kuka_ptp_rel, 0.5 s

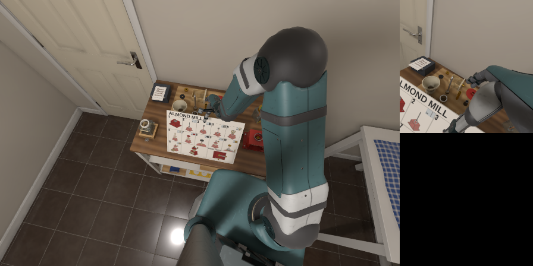R joints -41 38 128 -27 31, 418 349 1184, -10 33 -94, 96 28 0, 96, tips 15 -12 123, 22 105 124, 4 106 125. Torso joints 980. Base. Head 24 66. Camera -5 197 1909, 37 16 -91, 40 -92 0

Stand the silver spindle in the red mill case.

PTP_REL {A1 -0.02, A2 0.98, A3 -2.97, A4 2.15, A5 -0.68}
GRIP(81.2)
SET_thumb({thumb_x 0.1, thumb_y 11.0, thumb_z 1.0})
SET_index({index_x 2.0, index_y -15.1, index_z 1.0})
SET_middle({middle_x 0.9, middle_y -12.0, middle_z 0.0})
